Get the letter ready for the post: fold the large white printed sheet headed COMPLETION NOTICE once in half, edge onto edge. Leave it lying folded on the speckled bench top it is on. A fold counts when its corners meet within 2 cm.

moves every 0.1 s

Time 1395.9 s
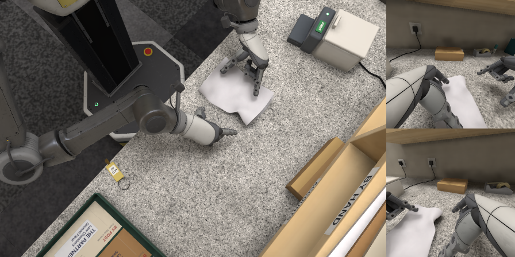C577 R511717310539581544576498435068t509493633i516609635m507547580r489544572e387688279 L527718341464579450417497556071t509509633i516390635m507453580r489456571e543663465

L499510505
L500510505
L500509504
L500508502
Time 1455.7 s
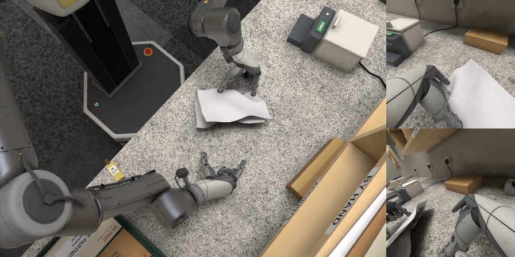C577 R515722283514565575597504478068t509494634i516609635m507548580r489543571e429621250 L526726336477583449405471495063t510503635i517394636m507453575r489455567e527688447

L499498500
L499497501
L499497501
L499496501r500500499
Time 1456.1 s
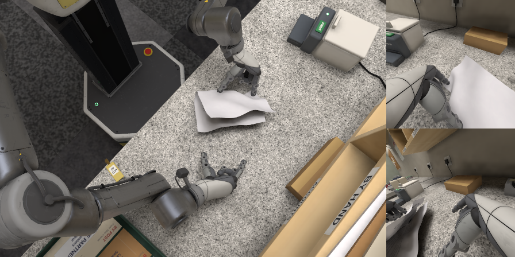C577 R515722283514565575597504478068t509494634i516609635m507548580r489543571e429621250 L526726336476583449405470495063t510503635i516394636m507453575r489455567e527688447

L499496501
L500496501t499503499i500497499m500500505r500501505
L500496500t499500500i501500500m500500504r500501504
L500496500m500500501r500500501
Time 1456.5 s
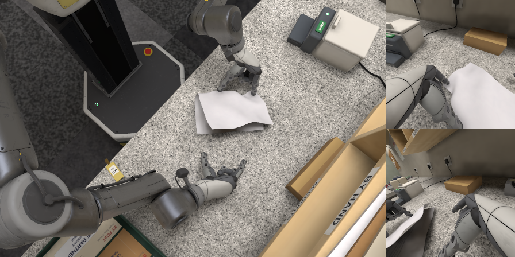C577 R515722283514565575597504478068t509494634i516609635m507548580r489543571e429621250 L526724336476583449405470496064t510504634i516394636m507453578r489456570e527688447

L499496500m500500498r500500497e504497498
L499496501i500498500m500500497r500500497e504497498
L499496501i499498499e503498498
L499496501
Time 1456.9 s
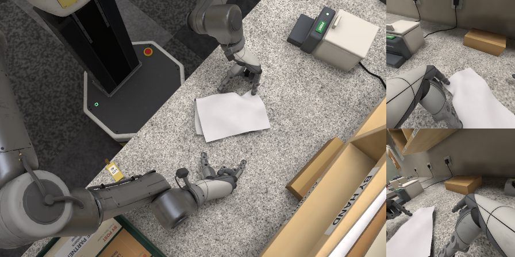C577 R515722283514565575597504478068t509494634i516609635m507548580r489543571e429621250 L526723336476583449405470496063t510503635i517395636m507453576r489456567e528687447

L499496501t500504499i500497499m500500505r500500504
L499495501m500500505
L499495500i500498500
L499495500
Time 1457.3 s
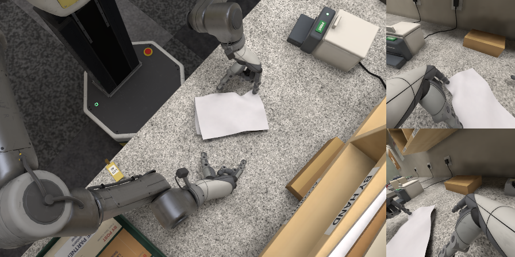C577 R515722283514565575597504478068t509494634i516609635m507548580r489543571e429621250 L526721336476583449405470496068t509506634i517391635m507453580r489456571e529687446

L499494501
L499492501
L499491501
L499489502
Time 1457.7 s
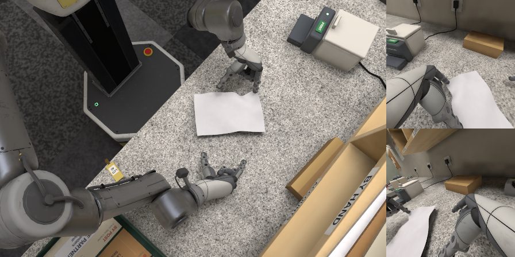C577 R515722283514565575597504478068t509494634i516609635m507548580r489543571e429621250 L526718336476583449405469496068t509507634i516392635m507453580r489456571e529686446

L499487504
L498488505499500499500
L498492506499500498500
L497496511497499494500e499499511
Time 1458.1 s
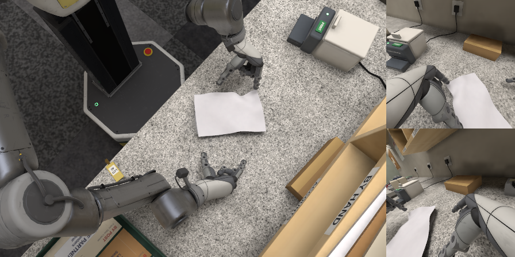C577 R515722283514565575597504478068t509494634i516609635m507548580r489543571e429621250 L526714337477582448404471496068t509507634i516392635m507453580r489456571e530686447

L497499516494499490500
L495500522493499488500
L493500527493499488500
L492501532493499487500
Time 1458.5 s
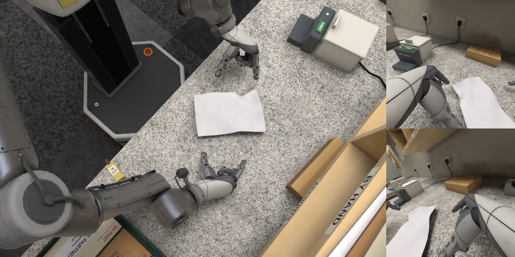C577 R515722283514565575597504478068t509494634i516609635m507548580r489543571e429621250 L525714346491580441401486496068t509507634i516392635m507453580r489456571e525686458

L492501532493499488500e483496539
L494501521495500493500e491495526
L497500508
hold
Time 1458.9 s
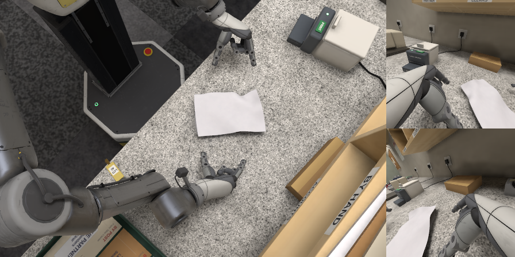C577 R515722283514565575597504478068t509494634i516609635m507548580r489543571e429621250 L523714354500577436400497496068t509507634i516392635m507453580r489456571e520685469

hold
R511501501
R522502501e515513508
R528503501
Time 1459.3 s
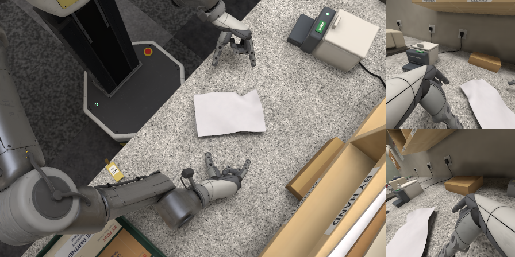C577 R520722283514565575597504478068t509494634i516609635m507548580r489543571e432623252 L523714354500577436400497496068t509507634i516392635m507453580r489456571e520685469

R527504500
R527504500 L499500500500500499500
R527504500
R527503500e520517515 L499499501
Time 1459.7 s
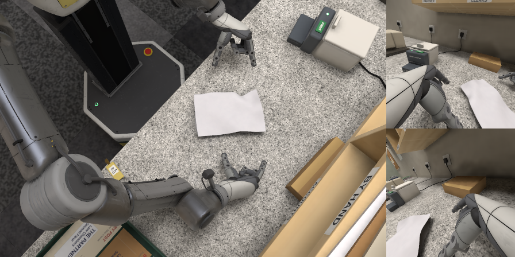C577 R531725283514564575597504478068t509494634i516609635m507548580r489543571e442627258 L523714354500577436400497496068t509507634i516392635m507453580r489456571e520685469

R525503500e517517515
R515502500
hold
hold
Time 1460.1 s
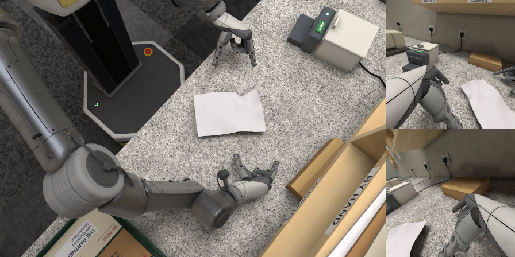C577 R539726283514565575597504478068t509494634i516609635m507548580r489543571e446631262 L523714354500577436400497496068t509507634i516392635m507453580r489456571e520685469

hold
hold
hold
L502484502501507498500
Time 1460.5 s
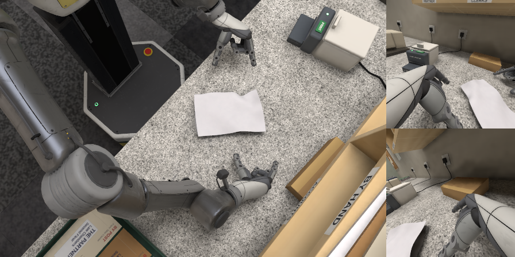C577 R539726283514565575597504478068t509494634i516609635m507548580r489543571e446631261 L523714354500577436400497496068t509507634i516392635m507453580r489456571e520685469

L506468504503514495500e529471509
L509462506503517494500e536460511
L509465505503517494500e533458512
L506475504502513495500e523467509
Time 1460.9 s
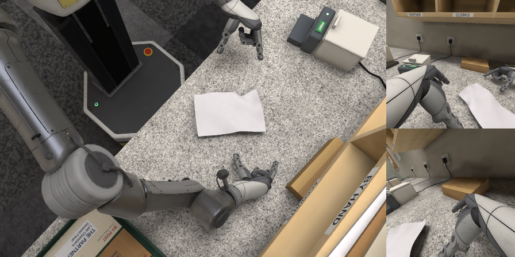C577 R539726283514565575597504478068t509494634i516609635m507548580r489543571e446632261 L526701356493580440402505518068t509507634i516392635m507453580r489456571e532671474

L504485503502508497500
L501490501501506498500e513481502
L495491494500508498500e534460487
L494492493500509498500e554430472
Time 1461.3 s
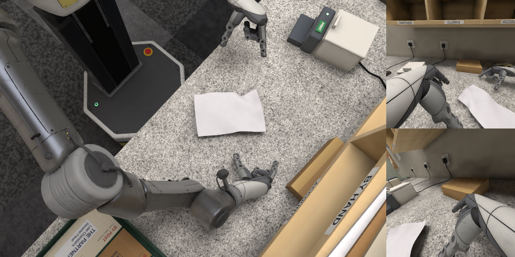C577 R539725283514565575597504478068t509494634i516609635m507548580r489543571e446631261 L527696357490581442404508528068t509507634i516392635m507453580r489456571e541660473

L507492503502506498500e554408471
L517490511503507497500e532416490
L518487512504512495500e511436508
L516486509504516494500
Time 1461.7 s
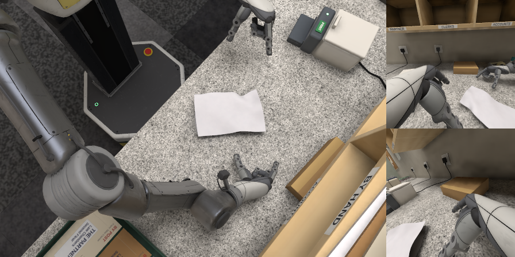C577 R539726283514565575597504478068t509494634i516609635m507548580r489543571e446631261 L531692358487583447410512542068t509507634i516392635m507453580r489456571e555628469

L517487507504517494500
L520488505504518494500
L522489504503518494500
L524490504503517494500
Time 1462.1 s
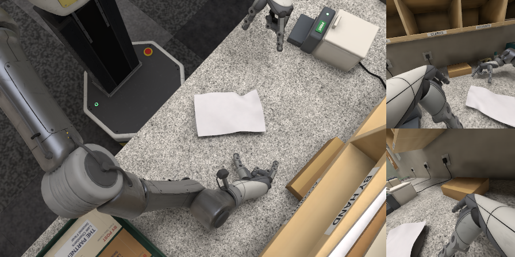C577 R539726283514565575597504478068t509494634i516609635m507548580r489543571e446631261 L539687361482588455425517564068t509507634i516392635m507453580r489456571e552613477

L525490505504517494500
L526490505504517494500
L526491505503517494500
L527492505503517494500
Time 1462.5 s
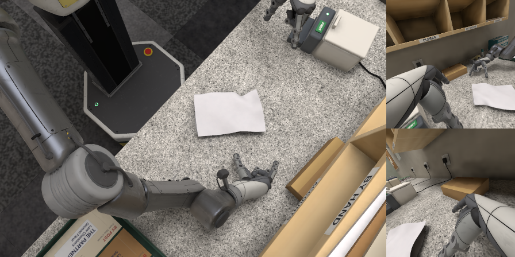C577 R539726283514565575597504478068t509494634i516609635m507548580r489543571e446631261 L551684364480591465445519581068t509507634i516392635m507453580r489456571e550603480

L528493505503517494500
L529494504503518493500
L528495504504517494500
L528496504504517494500
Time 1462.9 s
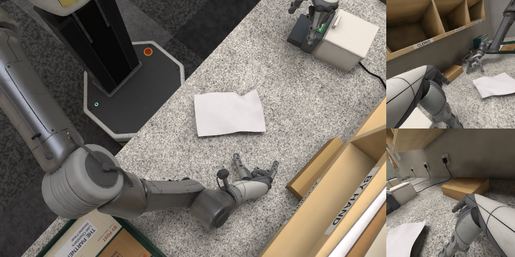C577 R539726283514565575597504478068t509494634i516609635m507548580r489543571e446631261 L563682366480595475469519593068t509507634i516392635m507453580r489456571e551598477

L529497504504517494500e508501487
L529498505504517493500e509504484
L529500506504517493500
L529501505503517494500
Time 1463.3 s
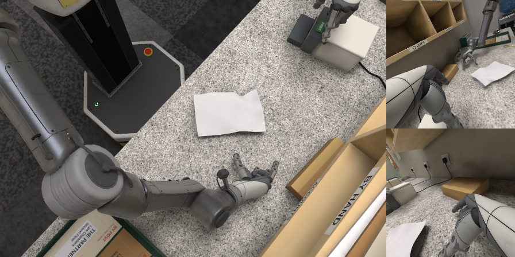C577 R539726283514565575597504478068t509494634i516609635m507548580r489543571e446631261 L576682369484598484495515599068t509507634i516392635m507453580r489456571e554598472

L530503505504517494500
L532505506504517493500
L533507506504517493500
L533509506504517494500
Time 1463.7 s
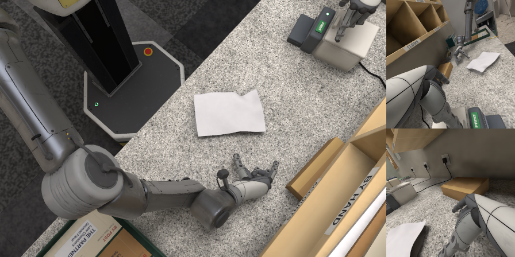C577 R539726283514565575597504478068t509494634i516609635m507548580r489543571e446631261 L591685372490599492521510597068t509507634i516392635m507453580r489456571e558602463

L533510506504517494500
L534511506504517493500
L535511506504516493500
L523507504503511495500
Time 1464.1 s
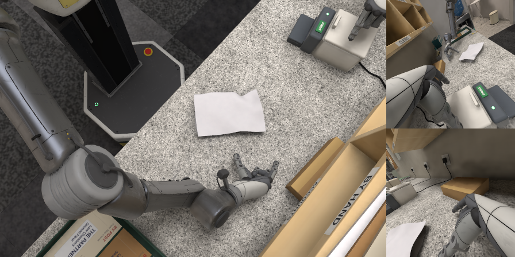C577 R539726283514565575597504478068t509494634i516609635m507548580r489543571e446631261 L606689375498600499545502589068t509507634i516392635m507453580r489456571e563609450

L508503501
hold
L498498501
L498498501
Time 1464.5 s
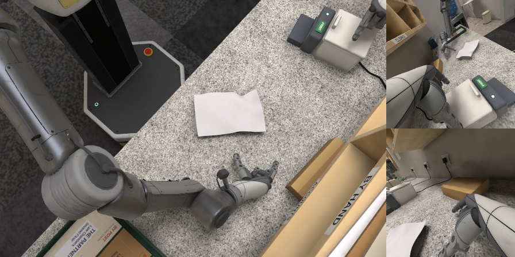C577 R539725283514565575597504478068t509494634i516609635m507548580r489543571e446631261 L609690375500600500549500587068t509507634i516392635m507453580r489456571e564610448

Lt500503499i501495498m500499502r500500501
Lt498512496i503483493m499491518r499498509
Lt498520491i505476487m498460539r498479539
Lt497524486i507476482m497426533r498433547
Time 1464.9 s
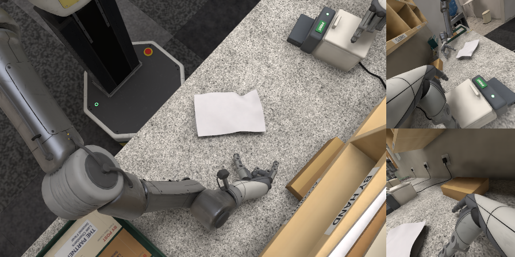C577 R539726283514565575597504478068t509494634i516609635m507548580r489543571e446631261 L609691375500600500549500587094t508519630i519376629m505441604r488453588e564610448

Lt498519487i505483484m498420510r499408523
Lt499513490m503447492r502431498
Li501495495r502470489
Lt500503497m503492496r501489493
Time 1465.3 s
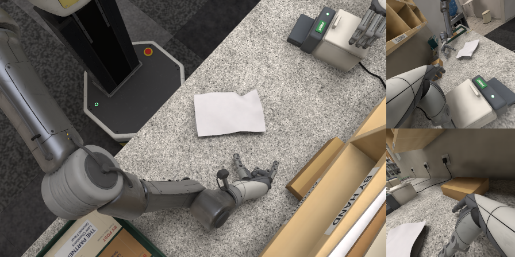C577 R539726283514565575597504478068t509494634i516609635m507548580r489543571e446631261 L609690375500600500549500587104t506538617i524359613m506360614r489364613e564610448

Lt500502497r500493496
Lt500501498
hold
L496504499t500498502i500504504m500504504r500504504
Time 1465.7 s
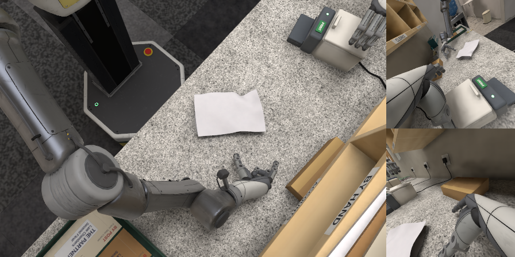C577 R539726283514565575597504478068t509494634i516609635m507548580r489543571e446631261 L609691375500600500549500587104t506539615i525358612m507357613r489357609e564610448

L492515498t500495503i500505505m500506505r500506505
L490523497t501493506i500508507m500508507r500508507
L491524498500500499500t501490509i500509508m500509508r500509508
L494522498t500496504i500505504m500505504r500505504
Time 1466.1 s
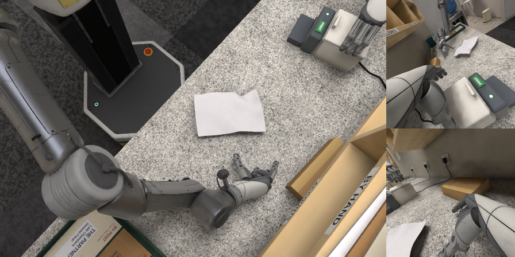C577 R539726283514565575597504478068t509494634i516609635m507548580r489543571e446631261 L607699374500600500548500587104t506531622i525366620m507366621r489366617e564614447

L495521500t500498503i500505504m500505504r500505504
L497519500t500498501i500501500m500501500
L498518500t499492504i500504502m500502501
L498516499t500499501i500502502m500501502
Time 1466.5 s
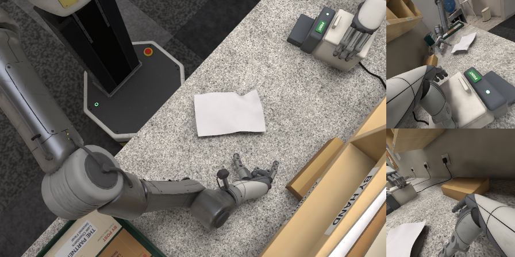C577 R539726283514565575597504478068t509494634i516609635m507548580r489543571e446631261 L606709374500600500549500587104t507525626i524372623m507370623r489371621e564619446

L498515500t499498501i500501501m500501501
L498511500t499498501r500503503
L498507500t499496501
Lt499496502
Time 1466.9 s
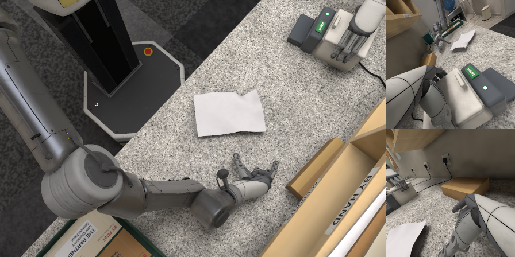C577 R539725283514565575597504478068t509494634i516609635m507548580r489543571e446631261 L606712375501600501548499588104t507527625i524372624m507371624r489373623e563622445

Lt499497501
Lt499498501
Lt499497501
Lt499497501
Lt499497501
Lt499498501
Lt499498501
Lt499498501
Lt499497501
Lt499497501
Lt499498501
Lt499498501
Lt499498501
Lt499498501
Lt499498501
Lt499497501
Lt499497501
Lt499497501
Lt499498501
Lt499499501
Lt499498501
Lt499498501
Lt499497501
Lt499498501
Lt499497501
Lt499497501
Lt499497501
Lt499498501
Lt499499501
Lt499498501
Lt499497501
Lt499497501
Lt499498501
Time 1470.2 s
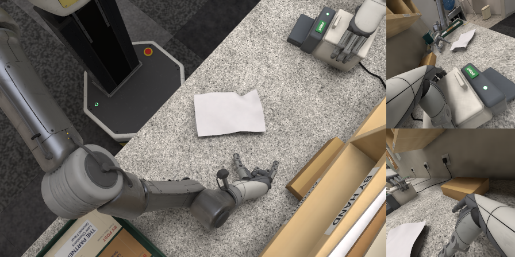C577 R539725283514565575597504478068t509494634i516609635m507548580r489543571e446631261 L606712375501600501548499588104t507527625i524372624m507371624r489374624e563622445

Lt499498501
Lt499498501
Lt499497501
Lt499497501
Lt499497501
Lt499498501
Lt499499501
Lt499498501
Lt499498501
Lt499497501
Lt499498501
Lt499497501
Lt499497501
Lt499497501
Lt499498501
Lt499499501
Lt499498501
Lt499497501
Lt499497501
Lt499498501
Lt499498501
Lt499498501
Lt499497501
Lt499497501
Lt499498501
Lt499498501
Lt499498501
Lt499497501
Lt499497501
Lt499498501
Lt499499501
Lt499498501
Lt499497501
Lt499497501
Lt499498501
Lt499498501
Lt499498501
Lt499497501
Lt499497501
Lt499497501
Lt499498501
Lt499499501
Lt499498501
Lt499498501
Lt499497501
Lt499498501
Lt499497501
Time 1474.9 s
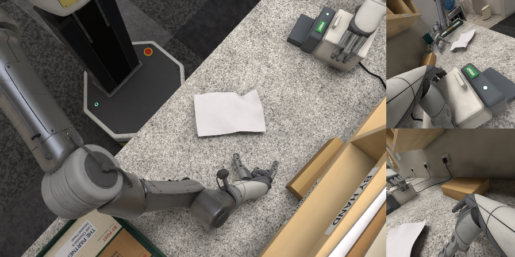C577 R539726283514565575597504478068t509494634i516609635m507548580r489543571e446631261 L606712375501600501548499588104t507526626i524372624m507371624r489374624e563622445

Lt499497501
Lt499497501
Lt499498501
L496501499499501501500t499499501
L494501499499502501500t499498501
L491501499499503501500t499497501
L490501500499504501500t499497501
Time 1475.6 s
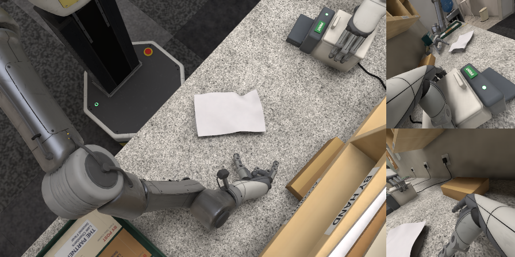C577 R539726283514565575597504478068t509494634i516609635m507548580r489543571e446631261 L605712375501600500550499586104t507527625i524372624m507371624r489374624e563622445

L489500500499504501500t499497501
L489500501500503500500t499498501
L489500501500503500500t499498501
L490500500499503500500t499497502i500503502m500503502r500501500
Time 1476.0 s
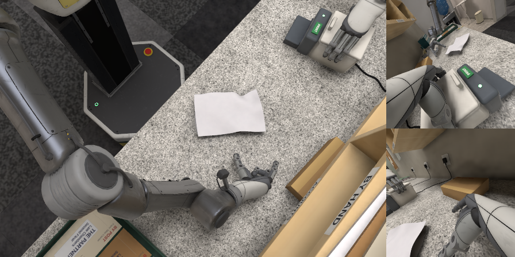C577 R539726283514565575597504478068t509494634i516609635m507548580r489543571e446631261 L601712375501600500555499583104t507526626i524372624m507371624r489374624e563621446

L492499500499502501500t499495503r500503502
L494499500500501501500t499495502
Lt499496501
Lt501487503i500509506m500508505r500503501
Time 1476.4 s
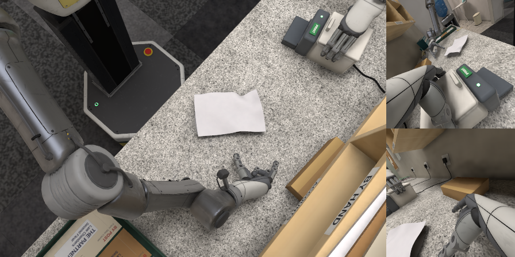C577 R539726283514565575597504478068t509494634i516609635m507548580r489543571e446631261 L600712375500600500557500582104t507523627i524375626m507374626r489377626e563621446

Lt501488503r500506503
Lt500491502r500507504
L499499501t499495501
L498499501500501499500t499495501
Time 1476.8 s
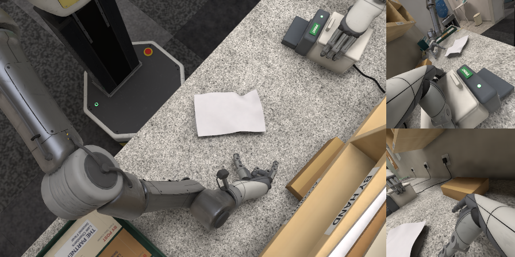C577 R539726283514565575597504478068t509494634i516609635m507548580r489543571e446631261 L600712374500600500557500582104t508517628i524376629m507382631r489384630e563621446

L495499502500502499500t499496502
L493499502500504500500t499496502
L492499503501504500500t498497501i502507503e501497494
L492499502501504500500t499495501i501507503
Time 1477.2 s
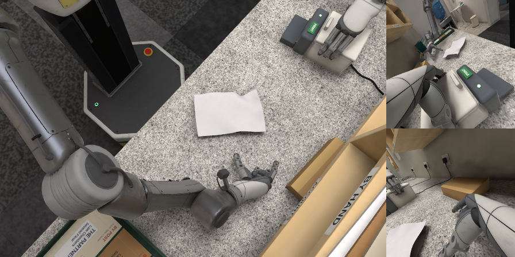C577 R539725283514565575597504478068t509494634i516609635m507548580r489543571e446631261 L598712375500600500560500580104t508516629i525376629m507382631r489384630e563620446

L491499502500505500500t498496501
L492499502500505499500t498497501
L492499502500504499500t498497501
L492499502500504500500t498496501
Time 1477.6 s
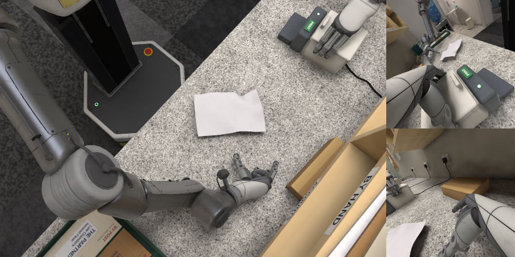C577 R539726283514565575597504478068t509494634i516609635m507548580r489543571e446631261 L595712376500600500565500576104t508516629i525376629m507382631r489384630e563619447

L491499502500504500500t498496501
L493499501500503500500t498496501
Lt498496501
Lt498496501
Lt498496501
Lt498496501
Lt499498500i500503501
Lt500499500i500501500
Lt500501500i500499500m500499500r500499500
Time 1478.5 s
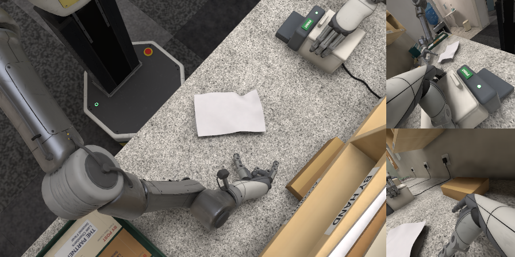C577 R539726283514565575597504478068t509494634i516609635m507548580r489543571e446631261 L594712376500600500567500574104t508517629i525375628m507381631r489384630e563619447

Lt500501499i500499499m500499499r500499499
L498499500t500502499i500499499m500498498r500498499
Lr500498499
Lt499505499i500496497m500495497r500495497
Lt498512496i500494495m500491495r500489492
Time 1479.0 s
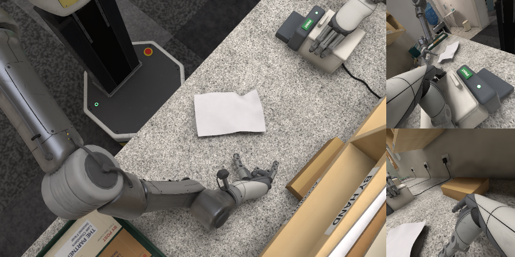C577 R539726283514565575597504478068t509494634i516609635m507548580r489543571e446631261 L594712376500600500568500574104t508520628i525373626m507378629r489381628e563619447

Lt499514492i500492493m500488493r500486490
Lt500508491i500495496r500489492
Lt500500494
Lm500499499r500498498
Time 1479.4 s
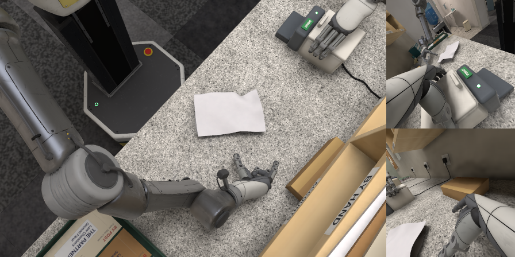C577 R539726283514565575597504478068t509494634i516609635m507548580r489543571e446631261 L594712376500600500567500574104t506533619i525366620m507367622r489367618e563619447

L497497500t500500497i500498498m500497497r500497497
L497493500t500507493i500496496m500495495r500495495
L497487499t499509491i500496496r500495496
L498480499t499511490
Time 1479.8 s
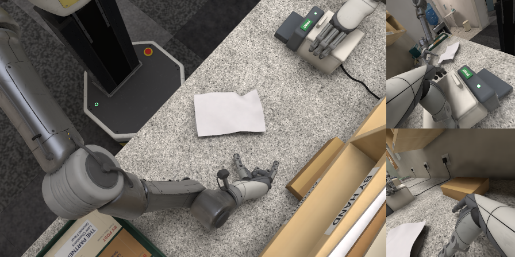C577 R539726283514565575597504478068t509494634i516609635m507548580r489543571e446631261 L594709376500600500568500574104t507531620i525363617m507362617r489362613e563617448

L498475500t499508494
L498470501t499505496
L498465500t500503498
L499459500
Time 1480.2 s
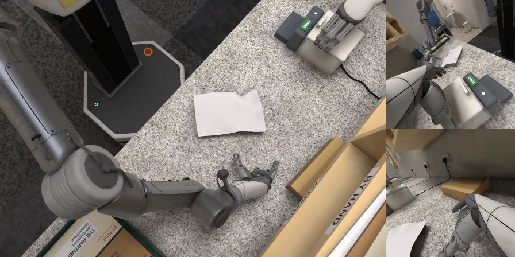C577 R539726283514565575597504478068t509494634i516609635m507548580r489543571e446631261 L594697376500600500568500574104t506536617i525362616m507362617r489361612e563610451

L499463500
L498479500
L498494500
hold
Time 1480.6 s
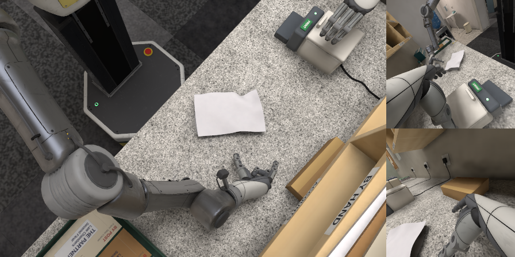C577 R539726283514565575597504478068t509494634i516609635m507548580r489543571e446631261 L594688376500600500568500574104t506537616i525362616m507362617r489361612e562605453

hold
hold
hold
L497498500
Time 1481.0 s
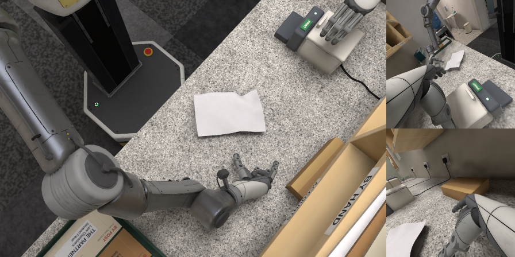C577 R539726283514565575597504478068t509494634i516609635m507548580r489543571e446631261 L594688376500600500568500574104t506537616i525362616m507362617r489361612e562605452

L497498499
hold
hold
hold
R496485498t500498500i500502500e494496494 L492495503
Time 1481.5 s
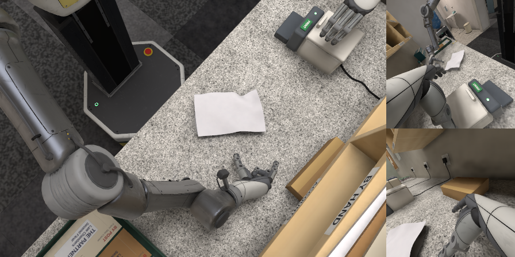C577 R539726283514565575597504478068t509494634i516609635m507548580r489543571e446631261 L593688376500600500568500574104t506537616i525362616m507362617r489361612e562605452

R493471496 L487491506
R490465493 L483489508
R487466493 L484490508
R482468493 L485491507
